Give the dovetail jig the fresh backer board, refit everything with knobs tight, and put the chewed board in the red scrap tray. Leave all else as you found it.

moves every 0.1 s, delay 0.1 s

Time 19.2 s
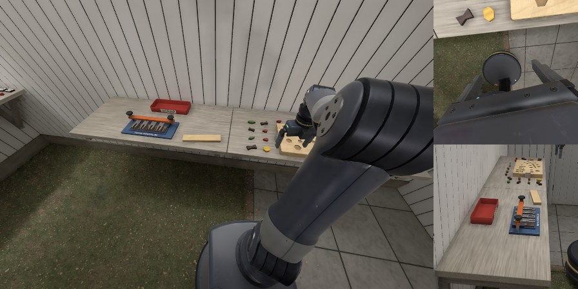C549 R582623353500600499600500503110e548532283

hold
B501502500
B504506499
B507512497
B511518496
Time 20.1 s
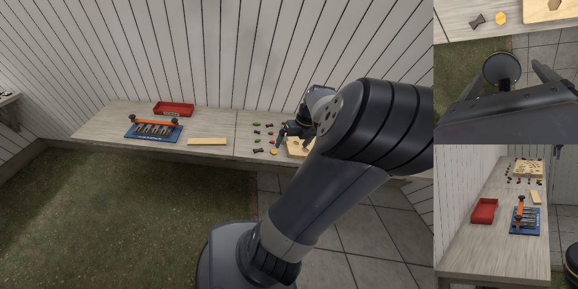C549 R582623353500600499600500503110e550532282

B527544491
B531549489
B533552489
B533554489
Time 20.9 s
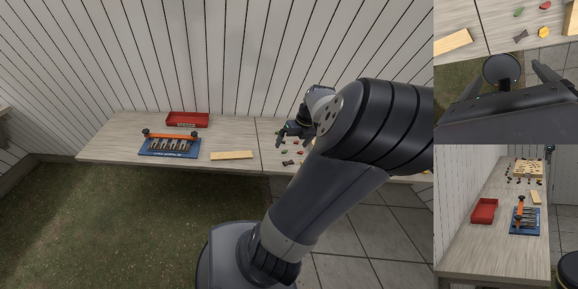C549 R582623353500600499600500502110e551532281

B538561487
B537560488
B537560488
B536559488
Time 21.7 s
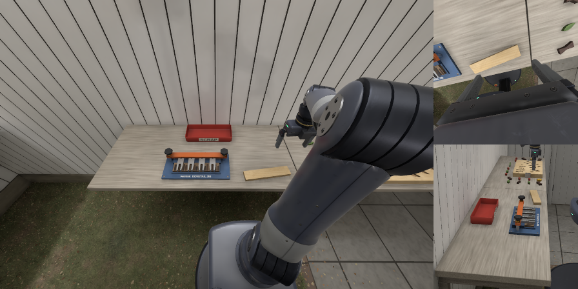C549 R582623353500600499600500502110e551532281

B524540491
B521536492
B518530494
B515524495
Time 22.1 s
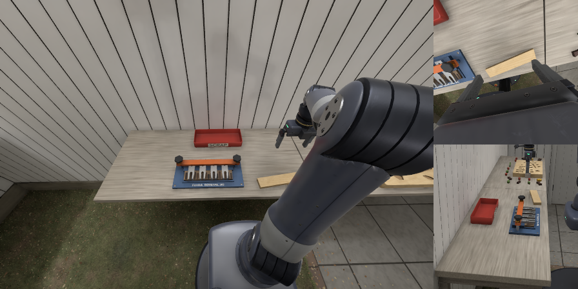C549 R582623353500600499600500502110e550532282

B512518496
B508513497
B504507499
hold
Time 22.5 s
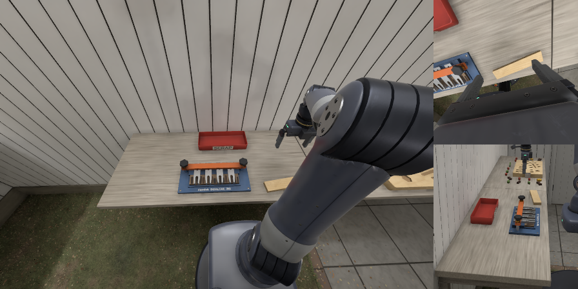C549 R582623353500600499600500502110e549532283

hold
hold
hold
R493502500500501500496
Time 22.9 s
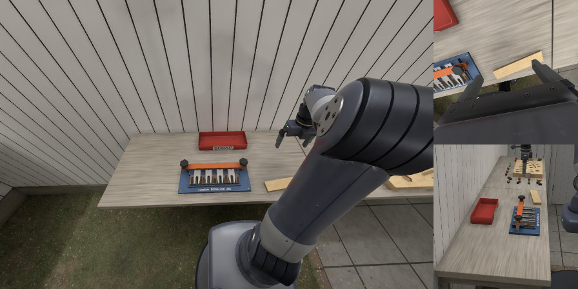C549 R582623353500600499600500502110e548532283

R485505499500502500484
R471509499500504500500
R460513499500506500484
R452516499501508500500
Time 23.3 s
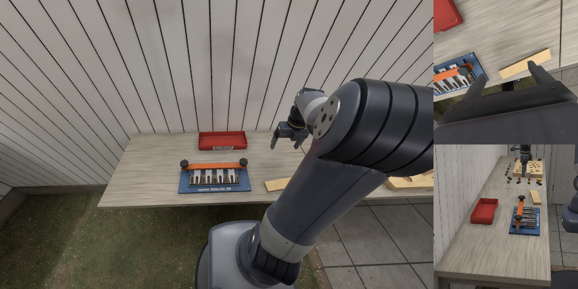C549 R573626353500600499600500498090e546532282

R449516499501508500482
R448516498500508501500
R449517499500508501484
R452516499500507501500
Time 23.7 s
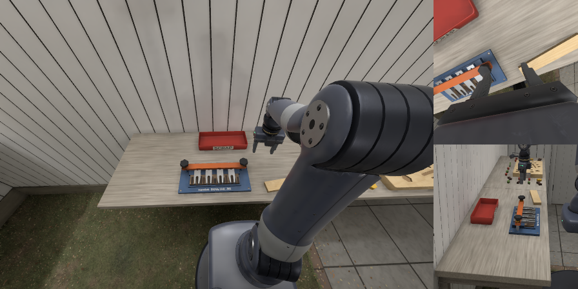C549 R551633353500600500599500486063e541531281

R455515499500506501496
R471514499501505501500
R486513500
R496508500
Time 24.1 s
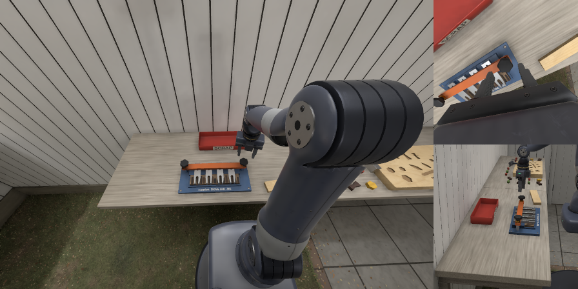C549 R536640353500600500597500477055e537532284

hold
R501499499500500500500
R501499499
R500500500
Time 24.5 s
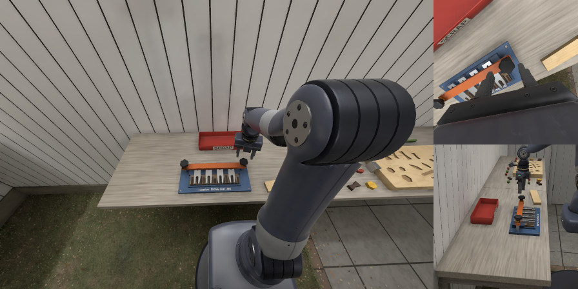C549 R535641353500600500597500477055e537532285

hold
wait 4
R501499499
hold
hold
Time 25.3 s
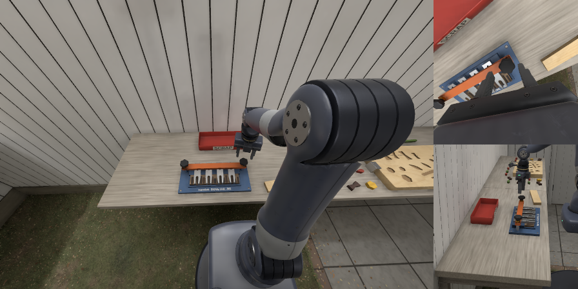C549 R535641353500600500597500477055e537532285

hold
R501505498
R502511496499500500500
R502518496
R501522498
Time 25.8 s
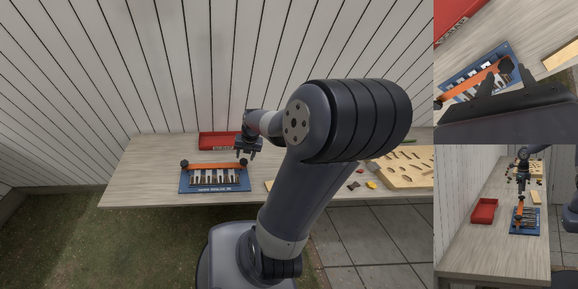C549 R535643352500600500597500477055e537532286

R500520499
R500515499
R500508499
hold
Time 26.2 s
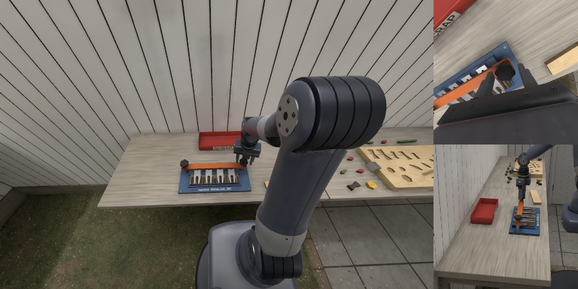C549 R535652352500600499597500477055e537534292

R501500500
R501500500500500500460
R500499500500500500460
R500499499500500500460
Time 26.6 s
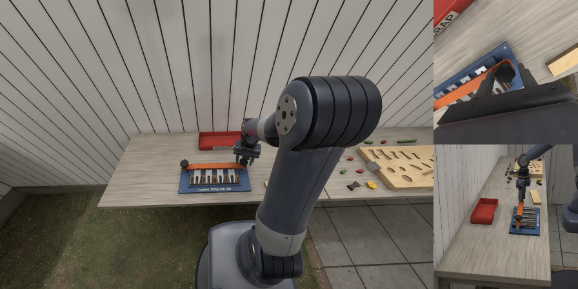C549 R535653352500600499597500477053e537534292

R501500499500500500460
R501500499500500500490
R501500499500500500490
R501500499500500500490
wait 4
R501500499500478500500
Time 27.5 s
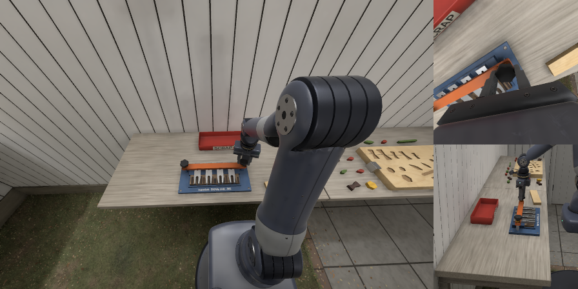C549 R535652352500600499597500477038e537534292

R501500499500456500500
R501500499500448500500
R501500499500447500500
R501500499500446500500
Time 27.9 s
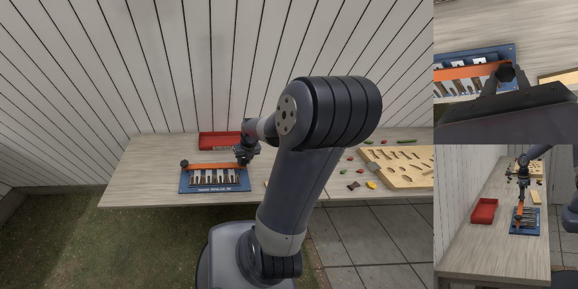C549 R535652352500600499596500528038e537534292

R501500499500447500500
R501500499500448500500
R501500499500447500500
R501500499500447500500
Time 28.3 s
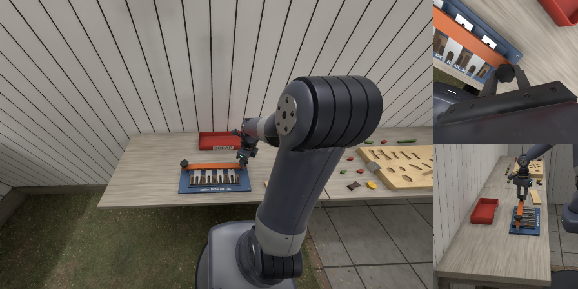C549 R535652352500600500547500588038e537534292

R501500499500447500500
R500500499500448500500
R500500498500447499500
R501500498500447499500
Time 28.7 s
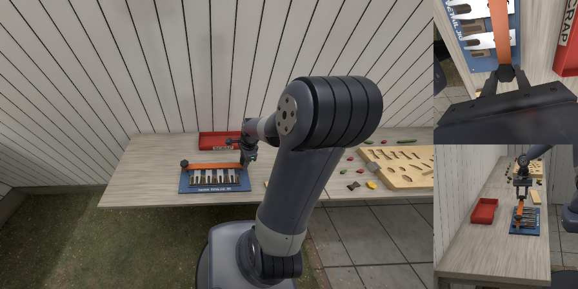C549 R535652352500600500470500595038e537534292

R501500498500447499500
R501500498500448499500
R501500498500450499500
R501500498500469499500
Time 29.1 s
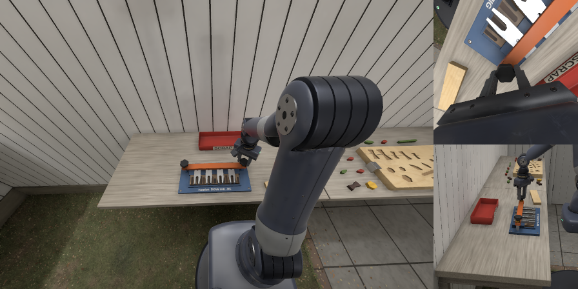C549 R535652352500600500411500545038e537534292

hold
hold
hold
R501500498500501499510
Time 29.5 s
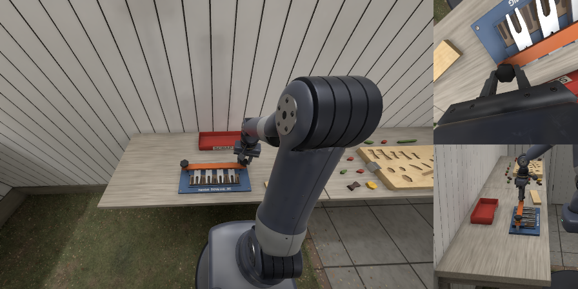C549 R535652352500600500402500519038e537534292

R501500498500506499500
R501499499500526500500
R501499500500548500500
R500500500500558500500
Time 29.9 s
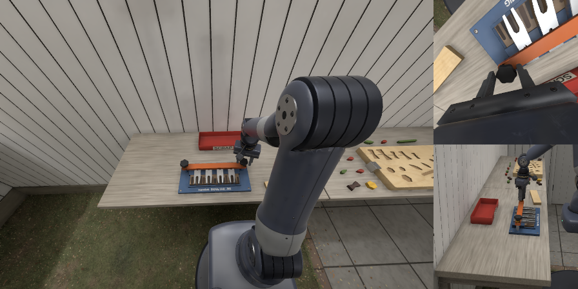C549 R535652352500600499406500535048e537534292

R500500500500560500500
R500500499500559500500
R501499499500560500500
R501499500500560500500
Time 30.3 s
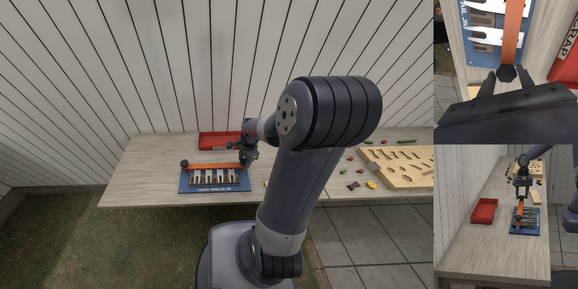C549 R535652352500600499468501595048e537534292

R501500500500560500500
R500500500500559500500
R500500499500560500500
R500499499500560500500
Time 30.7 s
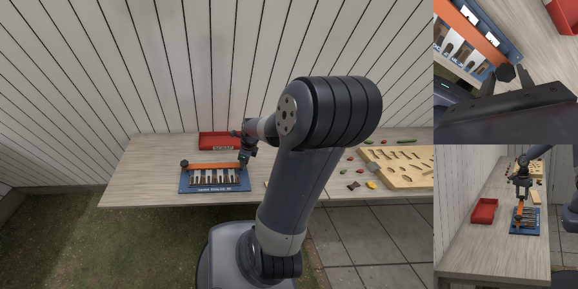C549 R535652352500600499553500585048e537534292

R500499499500559500500
R500500500500559500500
R501500500500559500500
R501500500501560500500
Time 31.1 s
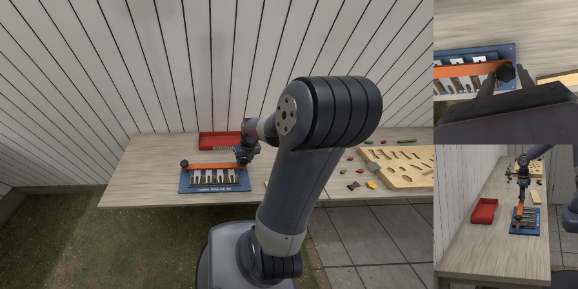C549 R535652352500600499599500512048e537534292

R501499500501560500500
R500499499500559501500
R500500499500560501500
R500500499500559500500
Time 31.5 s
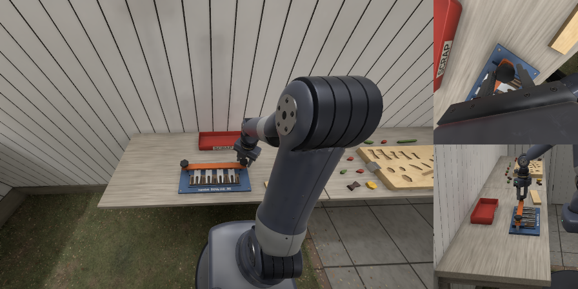C549 R535652352500600499571500430048e537534292

R500500500500560500500
R501499500500560500500
R501500500500559500500
R500500499500559500500
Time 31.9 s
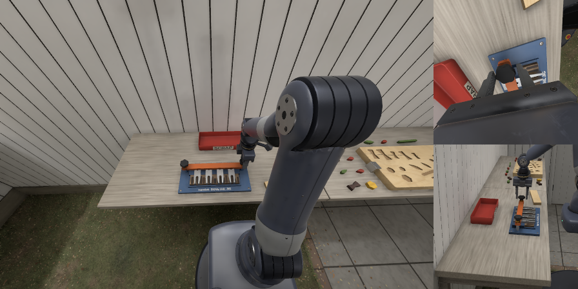C549 R535652352500600499490499401048e537534292

R500500499500560500500
R501499500500559500500
R501499500501556500460
R500500499501535500460
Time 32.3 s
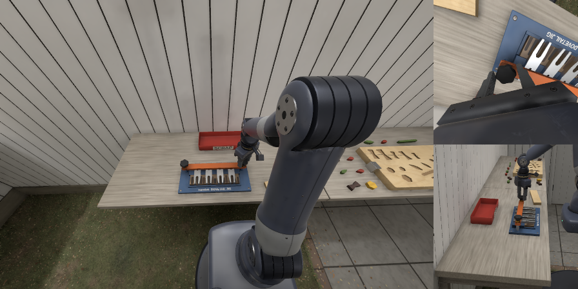C549 R535652352500600499416499446048e537534292

R500500499500511500460
R501500500500479500461
R501500500500453500500
R501499500500442500500
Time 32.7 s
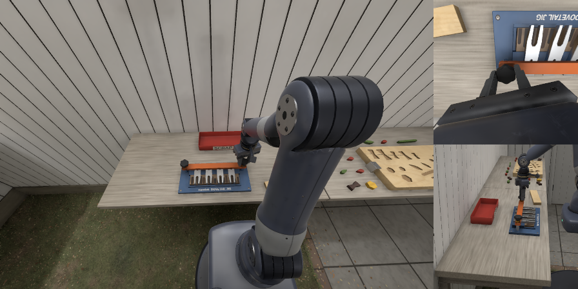C549 R535652352500600500408500461038e537534292

R500499500500440500500
R500499500500439499500
R500499499500441499500
R500500499500440500500
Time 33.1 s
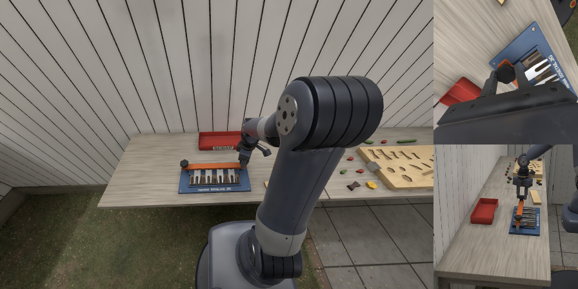C549 R535652352500600500471499404038e537534292

R500500499500440500500
R500500498500440500500
R500500498500439500500
R500500498500440500500
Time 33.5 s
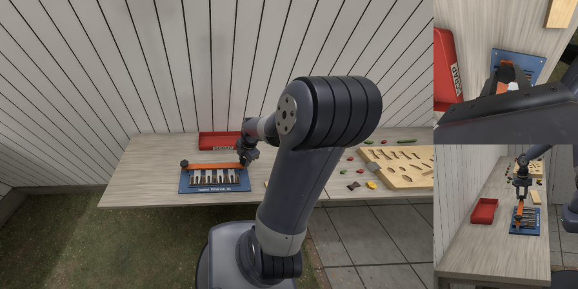C549 R535652352500600499557500418038e537534292

R500500497500441500500
R500500497500441500500
R501500497500439500500
R501500497500441500500
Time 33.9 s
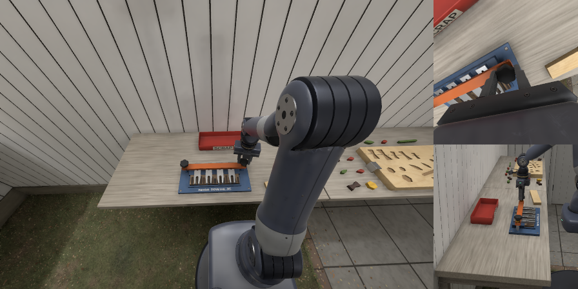C549 R535652352500600499600500494038e537534292

R501500497500441500500
R502499497500440500500
R502499497501439500500
R502499497501440500500
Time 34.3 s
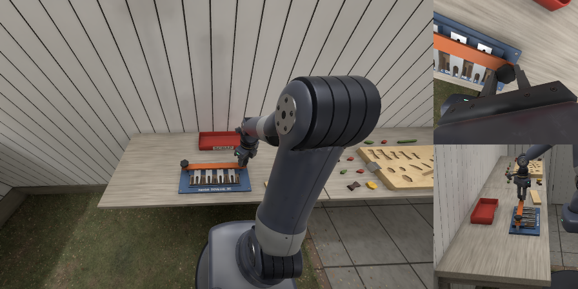C549 R535652352500600499567501574038e537534292

R503499498500440500500
R503499498500440500500
R503499498501440500500
R503499499501441500500
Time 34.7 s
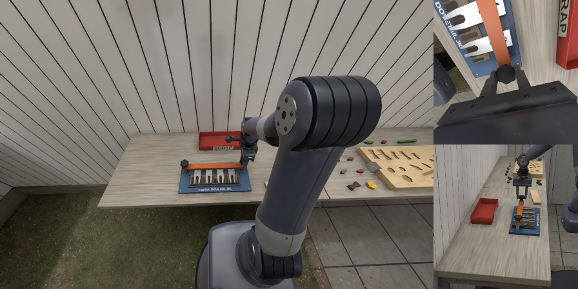C549 R535652352500600499484501599038e537534292

R503499499501441500500
R503499499501439500500
R502499500501444500500
R502499500500465500500
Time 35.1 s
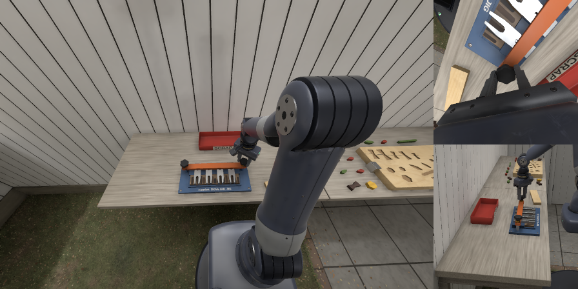C549 R535652352500600499413501550038e537534292

R502500500500487500500
hold
hold
R502500500500501500510
